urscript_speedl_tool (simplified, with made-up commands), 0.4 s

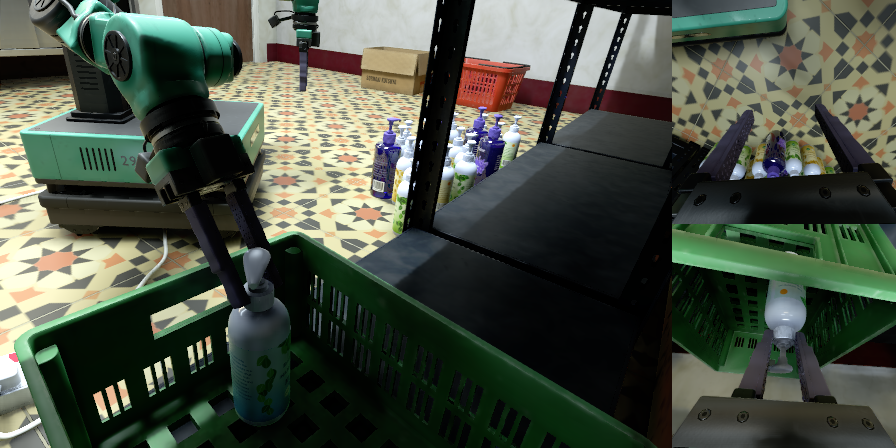R -63 233 312, 44 81 -39, 65 0 76, 28. L -79 191 1187, 0 100 0, -3 0 100, 80. Camera 492, 3 47 88, 100 -6 0

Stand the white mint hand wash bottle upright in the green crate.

right: speedl(in_tool([0.005, 0.002, 0.004, 0.00, 0.00, 0.00]), a=5)
right: rq_move(255)
left: speedl(in_tool([0.000, 0.000, 0.000, 0.00, 0.00, 0.00]), a=5)
left: rq_move(0)
